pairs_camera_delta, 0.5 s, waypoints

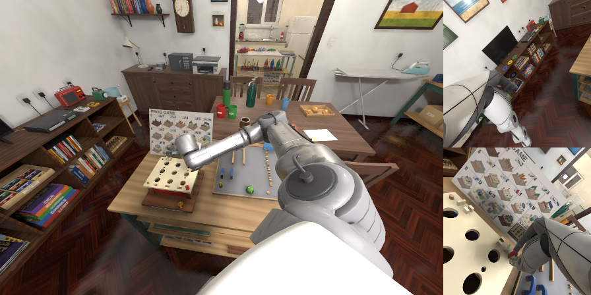R -136 70 798, 8 74 67, 0 -67 74, 3, tips 16 37 134, 17 63 135, 7 48 72, -11 37 70. L -512 262 47, 0 74 67, 84 36 -41, 104, tips 9 10 133, 25 -112 135, 6 -113 135, -11 -113 131. Base. Head -42 42. Camera 719, 0 -74 -67

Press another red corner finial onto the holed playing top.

R: position x=+0 y=-5 z=-5 grip=-3 thumb thumb_x=+4 thumb_y=+36 thumb_z=-17 index index_x=+7 index_y=-35 index_z=-19 middle middle_x=+0 middle_y=+0 middle_z=+0 ring ring_x=+0 ring_y=-1 ring_z=+1 | base forward=+0 left=+0 turn_left=+0.0
